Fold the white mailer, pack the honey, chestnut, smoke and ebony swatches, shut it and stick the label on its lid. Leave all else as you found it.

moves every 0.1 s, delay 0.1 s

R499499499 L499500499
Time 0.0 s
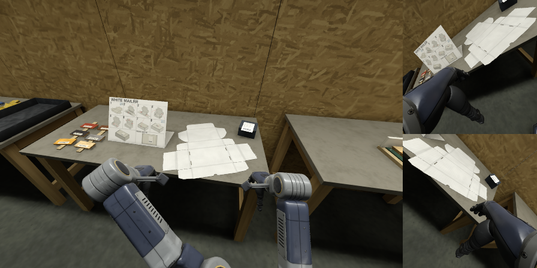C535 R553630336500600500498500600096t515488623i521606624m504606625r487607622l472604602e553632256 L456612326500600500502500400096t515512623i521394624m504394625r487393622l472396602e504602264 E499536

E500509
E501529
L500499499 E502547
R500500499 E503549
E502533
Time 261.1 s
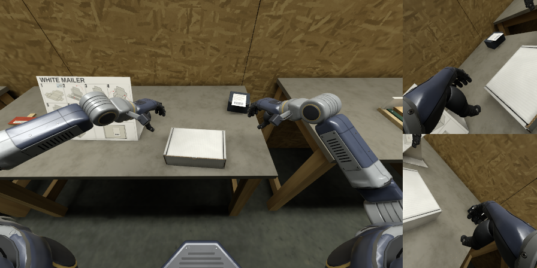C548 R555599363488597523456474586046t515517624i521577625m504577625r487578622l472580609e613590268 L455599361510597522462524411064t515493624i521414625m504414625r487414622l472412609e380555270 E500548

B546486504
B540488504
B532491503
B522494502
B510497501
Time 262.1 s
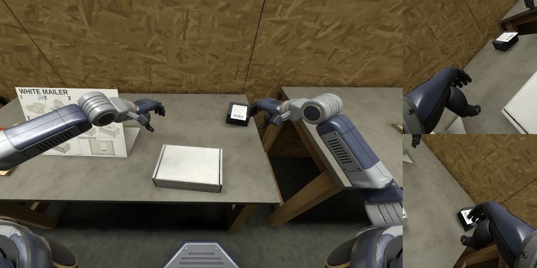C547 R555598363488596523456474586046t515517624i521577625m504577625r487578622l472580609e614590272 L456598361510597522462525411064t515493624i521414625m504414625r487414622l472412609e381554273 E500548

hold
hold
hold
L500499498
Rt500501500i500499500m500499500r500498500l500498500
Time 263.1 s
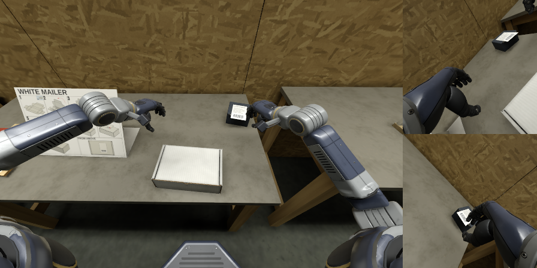C548 R551601365491593536471464588027t515526624i521568625m504568625r487567622l472570609e610596270 L456599360510597522461524411064t515493624i521414625m504414625r487414622l472412609e381554273 E500548

R489509506511516501500l500497500
R490508506511515500500t500503500i500498500m500499500
R490509506511515500500t500499500i501500500m500499500
R490510507511516500500t500504499i500498499m500499499
R491511508511516500500t501509498i500495499m500497500e469519498
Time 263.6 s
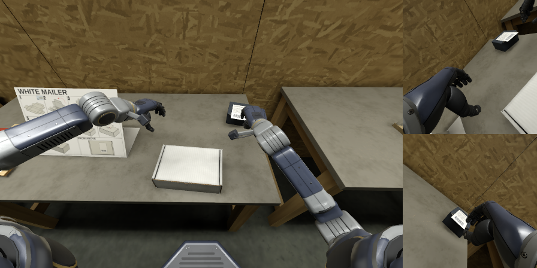C548 R546606370503584555498445584019t515530624i521564625m504565625r487565621l472567609e594612268 L456599360510597522461524411064t515493624i521414625m504414625r487414622l472412609e381554273 E500548

R492513510512514500500t501511497i499494499m500497499e473516497
R493516512513513500500t500496501i500502501m500501501e474514496
R498525516515510499500e478512493
R503534520517506497500e486509491
R503528515513502497500
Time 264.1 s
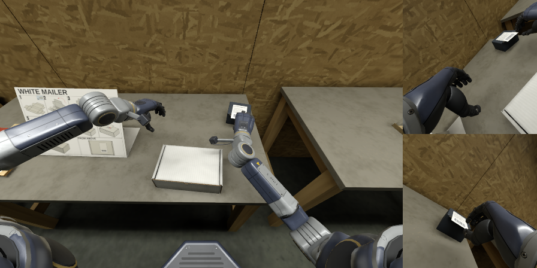C548 R543617378517568571516427566017t515532624i521563625m504564625r487565621l472567609e580621265 L456599360510597522462524411064t515493624i521414625m504414625r487414622l472412609e381554273 E500548

R501511506
hold
L500499499
hold
hold
R502499499
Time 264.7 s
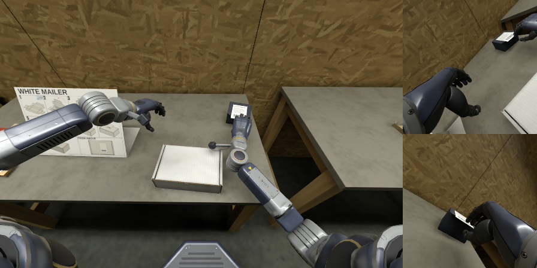C548 R543622381519562576515421560019t515530624i521564625m504565625r487565621l472567609e578623264 L456599360510597522462524411064t515493624i521414625m504414625r487414622l472412609e381554273 E500548

R503498499
hold
hold
R503500511
R505501522500501500500
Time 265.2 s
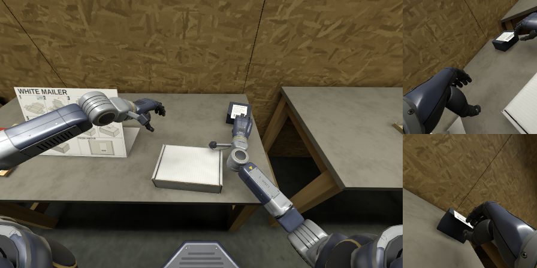C548 R544621381519562576515421560019t515530624i521564625m504565625r487565621l472567609e578623264 L456599360510597522462524411064t515493624i521414625m504414625r487414622l472412609e381554273 E500548

R505501520
R505500513
R504499510
R503498509
R502499505
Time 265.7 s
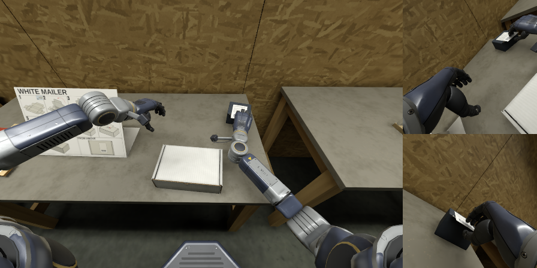C548 R546622391520562576515421560019t515530624i521564625m504565625r487565621l472567609e579619272 L456599360510597522461524411064t515493624i521414625m504414625r487414622l472412609e381554273 E500548

R501500501
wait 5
R500500499
hold
hold
hold
Rt500504500i500495500m500495500r500496500l500495500
hold
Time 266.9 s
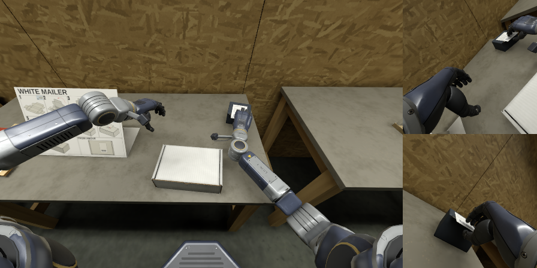C548 R546622393520562576515421560019t515530624i521564625m504565625r487565621l472567609e579618274 L456599360510597522462524411064t515493624i521414625m504414625r487414622l472412609e381554273 E500548

Rt500504500i500495500m500494500r500496500l500494500
Rt500504500i500495500m500494500r500496500l500494500
Ri500495500m500494500r500496500l500494500
Rt499503501i500494500m500494500r500496500l500494500
Rt499504500i500494500m500499499r500496500l500495500
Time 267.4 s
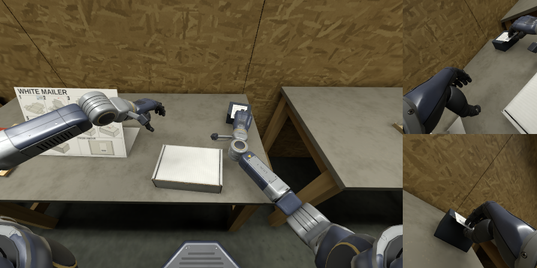C548 R546622393520562576515421560006t516535624i521556626m504556626r487558621l472558609e579618274 L456599360510597522462524411064t515493624i521414625m504414625r487414622l472412609e381554273 E500548

Rt500506500r500496500
Rt500505498i500497498m500497498r500491500l500495500
Rt501510496i500495497m500496499
hold
R501501499t501509497r501498499
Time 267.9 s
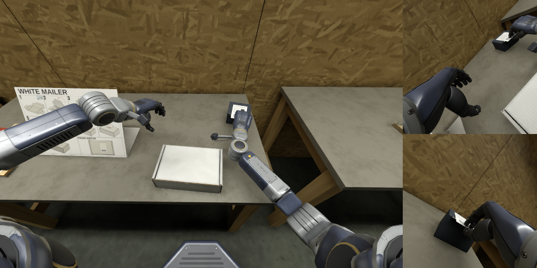C548 R546622393520561576515421560003t515535625i521553625m504554625r487550622l472550610e579618274 L456599360510597522462524411064t515493624i521414625m504414625r487414622l472412609e381554273 E500548

Rr501498499
R501502499500500501500t501510497i499496499m501497499
Rt501511497m501496499
Rt501512496i499495498
R500496498t501513496i499494498
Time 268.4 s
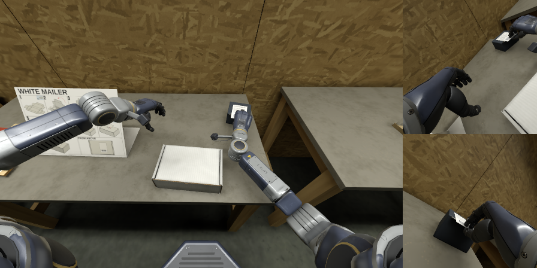C548 R546622393520561577515421559001t515536624i521552625m504553625r487550622l472549610e579618274 L456599360510597522462524411064t515493624i521414625m504414625r487414622l472412609e381554273 E500548

R500488497t501514496m500495498
R499476495t501513495i500493497r501497499e504496504
R498463490t501512496i500491497m500495498r501496498e506494506
R496460481502500500500
R493468471505500499500
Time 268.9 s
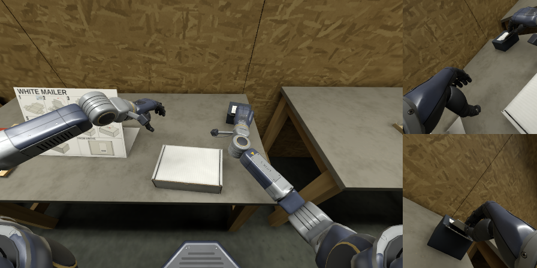C548 R546612390520561576515421559000t516541623i521551625m504552625r488547621l472549610e580617274 L456599360510597522461524411064t515493624i521414625m504414625r487414622l472412609e381554273 E500548

R490476463508500498500i499492496r500501500
R489479460509500497500e492514472
R492484468507500498500e494510478
R497493485
hold
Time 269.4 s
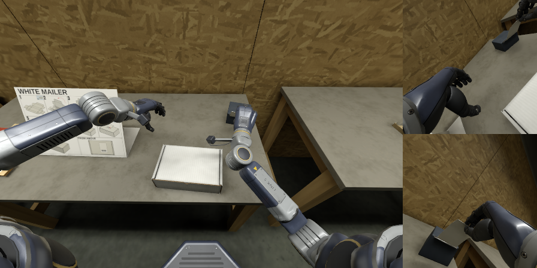C548 R541598373521551583513414549000t516540624i521551625m504551625r488547620l472549610e578623263 L456599360511597522462524411064t515493624i521414625m504414625r487414622l472412609e381554273 E500548

hold
hold
hold
hold
B493503498
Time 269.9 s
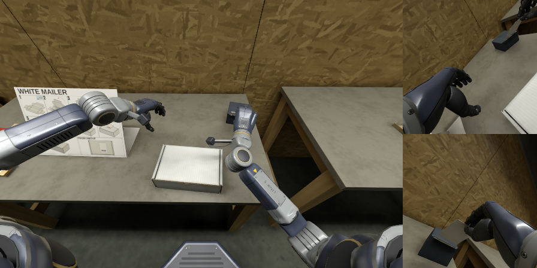C548 R541598372522550584513414549000t516540624i521551625m504551625r488547620l472549610e578623262 L456599360510597522461524411064t515493624i521414625m504414625r487414622l472412609e381554273 E500548

B482509495
R499498496501500500500t500510496m500495497r500501500 B470516492
B460522489
B453525487
R499498498 B449527486
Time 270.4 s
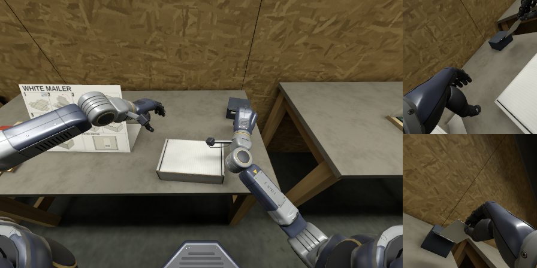C548 R541598371521550584513413548000t515540623i521551625m504551625r488548620l472549610e577623261 L455598360510597522461524411064t515493624i521414625m504414625r487414622l472412609e380554271 E500548

B448528485
B451526486
B457523488
B466518490
B476513493
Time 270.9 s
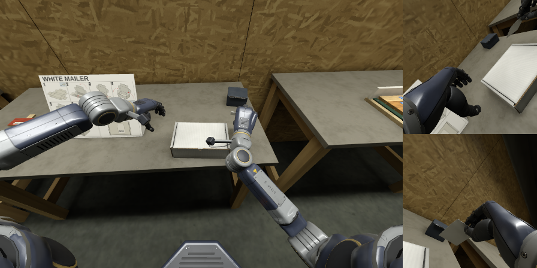C547 R541597373522550584513413548000t515540623i521551625m503551625r488548620l472549610e578623263 L456598361511597522462525411064t515493624i521414625m504414625r487414622l472412609e382554274 E500548

B488506497
hold
hold
hold
Rt500509497i499491497r500501500
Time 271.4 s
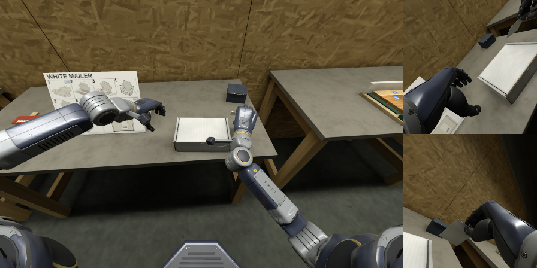C548 R541598373522550584513413548000t515540623i521551625m503551625r488548620l472549610e578623262 L456599361510597522461524411064t515493624i521414625m504414625r487414622l472412609e381554273 E500548

hold
hold
hold
hold
hold
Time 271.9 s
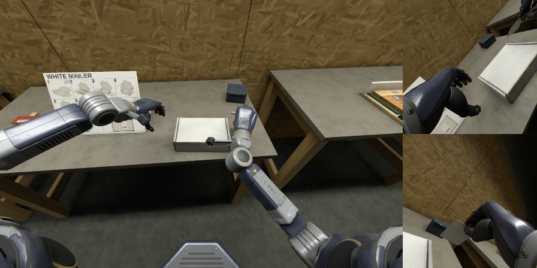C548 R541597372522550584513413548000t515540624i521550625m503551625r488549620l472549610e578623263 L456598361510597522462525411064t515493624i521414625m504414625r487414622l472412609e381554273 E500548

R497499498 L502499500500501501500t500499500i500501500m500501500r500501500
R481500494502496500500 L506500504498507503500t500491500i500509500m500509500r500509500l500510500
R463502490505492499500 L512502509495513505500t500488500i500512500m500512500r500512500l500512500
R455503488506490499500 L515502511494516506500t500488500i500512500m500512500r500512500l500511500
R455503488505490499500e496499506 L516502511494516506500t500490500i500512500m500512500r500512500l500511500
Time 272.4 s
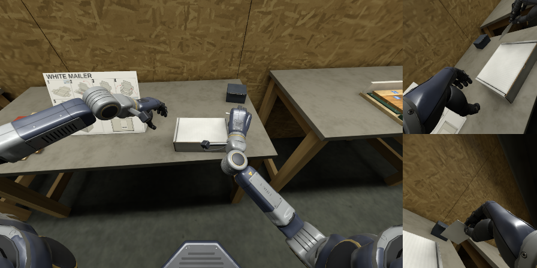C548 R532598370517547587509412546000t515540624i521550625m503551625r488549620l472549610e576624262 L458599363508598517452519415049t515486624i521421625m504421625r487421622l472421609e384552278 E500548

R455503488505490499500e497498511 L516502511494516505500t500491500i500505500m500505500r500505500l500505500
R457505489505491500500e496498512 L516502511494516505500t500497500i500505500m500505500r500505500l500505500
R467516494505493500500 L515502511495516506500t500497500
R478526499505495499500 L515502510495516506500i500503500m500501500
R490527497500497500500 L517502510495516506500t500491498i500505499m500502499
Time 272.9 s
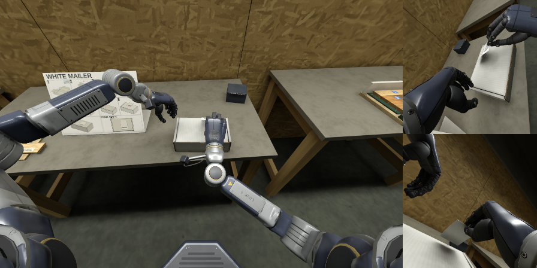C548 R508602365502538593501407538000t515540624i521550625m503551625r488549620l472549610e573623266 L466601369501600504426503433028t515475625i521433626m504433625r487433622l472430609e394553292 E500548

R498522493493499501500 L518503511494516506500t500497500i500502500m500501500
R501516493488500500500 L520504511494516506500t499500500i500499500
R501511495486500500500 L525505511495516506500t500503501
R501506497490500500500 L534509510496514505500e549499526
L542512509497511504500t500501500e553499523
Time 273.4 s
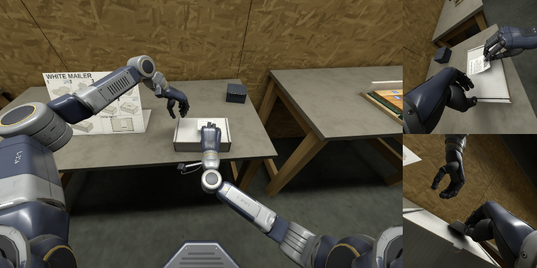C548 R505614363500550586500414550000t515540624i521550625m503551625r488549620l472549610e571625262 L476603375489599493410488459023t515472624i521434625m504434625r487433622l472431610e413555307 E500548

L547514507498506503500
L546515504
L532517502
Rt499510497i499491496m501496498r500501500 L517517501
L508517500
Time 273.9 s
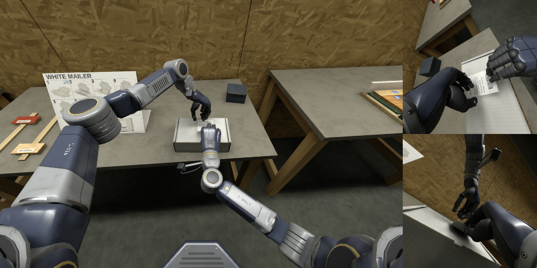C548 R505615362500553585500415553000t515539624i521550625m503551625r488549620l472549610e570625262 L499612379484598491406482470024t515473624i521434625m504434625r487433622l472431610e437557315 E500548

L505515500
L502513499
L501509499
L499507499
Lm499498501
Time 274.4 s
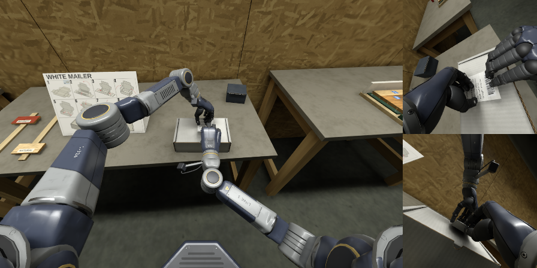C548 R505615362500553585500415553000t515539624i522550625m504551625r488550620l472549610e570625262 L502619380485598491406483469022t515473624i521436625m504436624r487433622l472431610e441561316 E500548

Li500497501m499497501
Li500496502m499496502
Li500495502
Lm500495502
Li500494501m500495502
